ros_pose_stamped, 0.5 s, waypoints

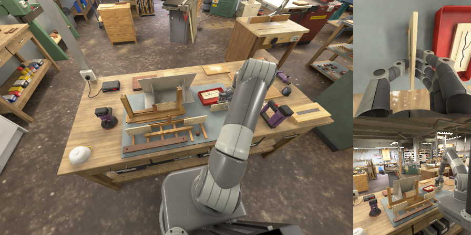R 633 -354 72, 11 9 -99, 99 0 11, 9, tips 0 -18 175, 30 13 178, 0 14 178, -30 14 178. Base. Head -11 53. Camera 13 142 847, 59 -11 -80, -19 -98 0
pose: {position: {x: 0.6325, y: -0.3539, z: 0.0721}, orientation: {x: 0.705, y: 0.706, z: 0.070, w: 0.009}}
gripper: {position: 0.0086}
thumb: {thumb_x: 0.0000, thumb_y: -0.0180, thumb_z: 0.1755}
index: {index_x: 0.0303, index_y: 0.0133, index_z: 0.1782}
middle: {middle_x: 0.0000, middle_y: 0.0139, middle_z: 0.1778}
ring: {ring_x: -0.0303, ring_y: 0.0142, ring_z: 0.1778}
base: {forward: 0.0000, left: 0.0000, turn_left: 0.000}
head: {pan: -0.190, tilt: 0.930}

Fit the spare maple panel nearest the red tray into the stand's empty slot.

pose: {position: {x: 0.6321, y: -0.3287, z: 0.1341}, orientation: {x: 0.705, y: 0.705, z: 0.076, w: 0.002}}
gripper: {position: 0.0000}
thumb: {thumb_x: 0.0000, thumb_y: 0.0009, thumb_z: 0.1671}
index: {index_x: 0.0303, index_y: 0.0026, index_z: 0.1743}
middle: {middle_x: 0.0000, middle_y: 0.0053, middle_z: 0.1749}
ring: {ring_x: -0.0303, ring_y: 0.0055, ring_z: 0.1749}
